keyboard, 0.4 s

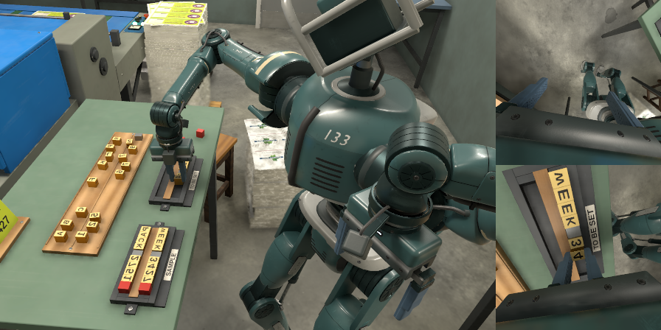R -177 718 847, 8 100 -1, 99 -9 -6, 23. L 189 446 323, 0 100 0, -50 0 87, 110. Base. Camera 1639, 2 62 79, 100 -4 0

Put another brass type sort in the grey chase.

R> d3 f8 w2 i1 j4 x8
